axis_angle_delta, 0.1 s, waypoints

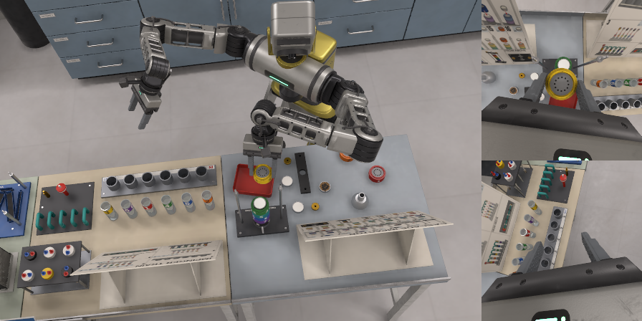R 495 -301 297, 52 -24 -82, -41 -91 0, 74. L 425 153 282, 38 20 -90, 46 -89 -1, 57. Base. Camera 954 598 1625, -34 -34 -88, -59 80 -8

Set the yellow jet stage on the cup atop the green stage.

right position: -0.1 -0.1 0.0; rotation: 0.47 0.00 0.88 0.3
left position: 0.1 -2.3 -7.4; rotation: -0.02 0.00 1.00 12.6; gripper: 4.7
base: 0.0 0.0 0.0
